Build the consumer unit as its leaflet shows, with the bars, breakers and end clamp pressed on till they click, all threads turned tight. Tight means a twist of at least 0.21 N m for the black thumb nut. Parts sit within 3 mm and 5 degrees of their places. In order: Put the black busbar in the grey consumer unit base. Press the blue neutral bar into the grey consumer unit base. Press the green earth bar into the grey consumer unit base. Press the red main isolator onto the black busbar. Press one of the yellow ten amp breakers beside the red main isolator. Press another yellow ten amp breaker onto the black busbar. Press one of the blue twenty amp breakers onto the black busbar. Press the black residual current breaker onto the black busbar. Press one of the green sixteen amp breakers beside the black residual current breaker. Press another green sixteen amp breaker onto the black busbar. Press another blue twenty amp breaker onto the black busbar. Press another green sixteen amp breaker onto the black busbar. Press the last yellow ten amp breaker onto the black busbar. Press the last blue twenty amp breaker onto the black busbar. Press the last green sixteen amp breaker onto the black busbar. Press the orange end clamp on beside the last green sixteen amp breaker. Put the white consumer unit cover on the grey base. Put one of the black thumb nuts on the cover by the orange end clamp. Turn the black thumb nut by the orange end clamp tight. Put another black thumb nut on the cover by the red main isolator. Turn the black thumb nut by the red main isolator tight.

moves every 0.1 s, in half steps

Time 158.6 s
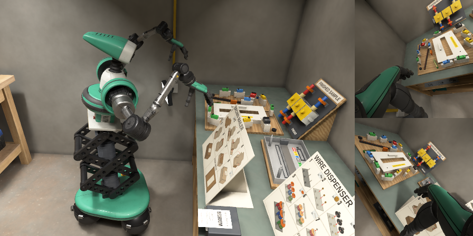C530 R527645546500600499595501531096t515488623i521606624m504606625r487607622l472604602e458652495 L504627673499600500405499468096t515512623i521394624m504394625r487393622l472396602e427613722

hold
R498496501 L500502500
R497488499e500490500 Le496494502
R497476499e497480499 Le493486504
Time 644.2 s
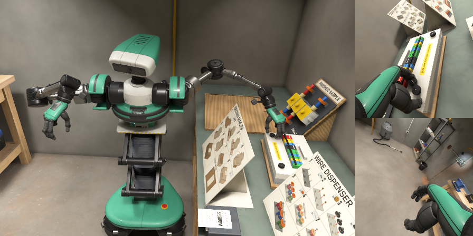C530 R377656490500600500442500418055t515512624i524582625m506582625r490541566l479539560e326645552 L628683539500600501436499577040t515481624i523426625m507426625r490459566l479461559e558623620

L497502499498438501500
L499500498498470501500
hold
L501500502500498500500
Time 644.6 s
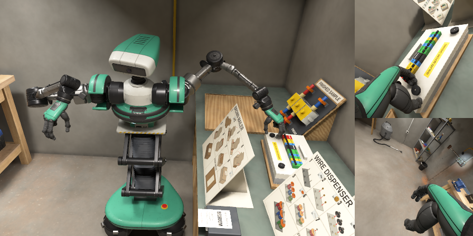C530 R377656490500600500442500418055t515512624i524582625m506582625r490541566l479539560e326645552 L627683538500600500418500557040t515481624i523426625m507426625r490459566l479461559e555612615

hold
hold
L500500500
L503502501t500495500i500506500m500506500
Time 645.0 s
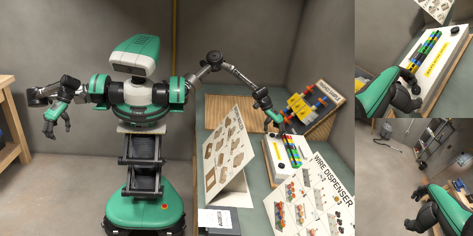C530 R377656490500600500442500418055t515512624i524582625m506582625r490541566l479539560e326645552 L627683539500600500417500556040t515481624i523426625m507426625r490459566l479461559e555612615

L504502503t500489500i500511500m500511500
L504502503t500489500i500511500m500511500
Lt500492500i500505500m500505500
Lt500502500i500501500m500501500
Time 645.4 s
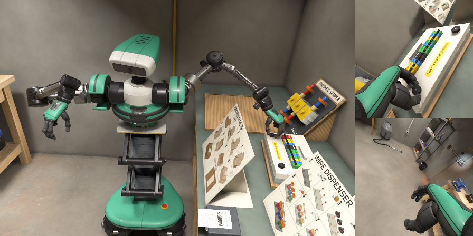C530 R377656490500600500442500418055t515512624i524582625m506582625r490541566l479539560e326645552 L628683539500600500417500556022t515472624i524434626m507435626r490459566l479461559e556612615

L499500503500506500500t501482494i499510497m499509496r500500498l500500499
L501500502500532500500t504464483i497520492m499518491r500500497l500500497
L501500502500562500500t506455475i496526489m498524488
L500498500499574498500m499522488r500500497l501500497
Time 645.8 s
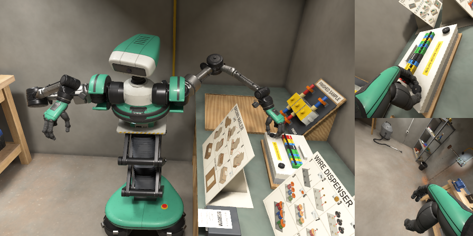C530 R377656490500600500442500418055t515512624i524582625m506582625r490541566l479539560e326645552 L628684539500600500431500572018t519469623i524435625m508437624r490459564l479461557e557620619

L499498498499550498500i496527489m497522489r500500497l501499498
L496498497500522500500t497459478i497525490m498520490l501499498
Lt495463481i498525490m501514493r499500497l500500498
Lt492466484i499520492m497514493l500500498
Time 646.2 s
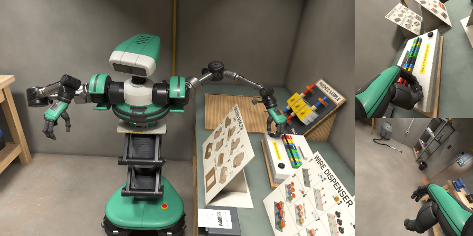C530 R377656490500600500442500418055t515512624i524582625m506582625r490541566l479539560e326645552 L629684539500600500448500586017t525470623i525436625m509439624r490459561l479460555e559628620

L493498499500510500500t489473489i497515495m496510496r500500497l500500498
L498498501502546499500t489480493i499512496m500507497r500499497l500499498
L500498500502576499500t488483494i498510497m500506498l500499498
L499498498499562498500t487485495
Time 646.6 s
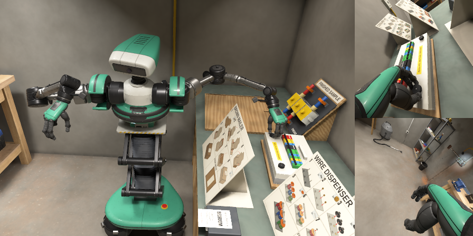C530 R377656490500600500442500418055t515512624i524582625m506582625r490541566l479539560e326645552 L629684539500600501472499596017t517469623i524434626m505440624r490459557l479459552e563635618

Lt494486495i498513496m501503498r500499499l500499499
Lt495480493i499516495m501504498
Lt504482494i498518494m500505498r500499499
L493498499501510502500t506479492i498520493m500507497r499499499
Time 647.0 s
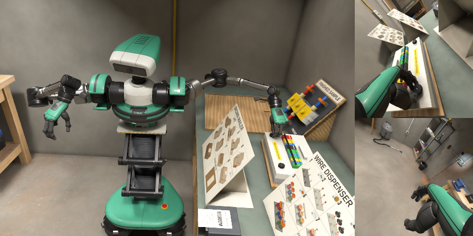C530 R377656490500600500442500418055t515512624i524582625m506582625r490541566l479539560e326645552 L629684539501600500483500599012t508465622i524435625m506442623r490458556l478458551e564637617

L493498499501536502500t507480492
L493498499500556500500t507481493i498519494m500505498
L490498498500544500500t506483494i498515495m500503499
Lt504484495i498515496m500499500r500499500
